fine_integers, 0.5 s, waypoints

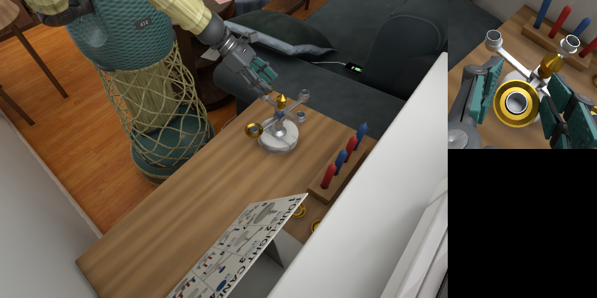R 669 153 209, 65 36 -67, 50 -87 1, 54. Base. Camera 1131 -318 752, -51 32 -80, 62 78 -9
66949,15333,20943,-26080,-6981,-11603,5413,0,0,0

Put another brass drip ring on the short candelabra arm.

66980,15373,19983,-26193,-6905,-11560,4601,6,0,-1
